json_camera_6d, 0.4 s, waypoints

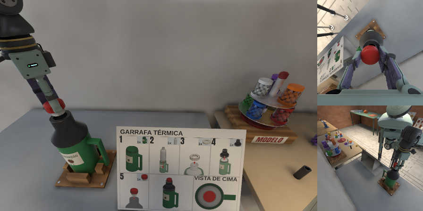R -309 -8 383, 1 81 59, -76 -38 53, 46. Base. Camera 574, 0 -81 -59
{"arm": {"position": [-0.309, -0.008, 0.383], "rotation": [-0.654, 0.449, -0.609, -0.756, -0.379, 0.533], "gripper": 0.046}, "base": [0.000, 0.000, 0.000]}

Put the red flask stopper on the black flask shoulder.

{"arm": {"position": [-0.312, -0.007, 0.383], "rotation": [-0.648, 0.453, -0.613, -0.762, -0.378, 0.526], "gripper": 0.037}, "base": [0.000, 0.000, 0.000]}
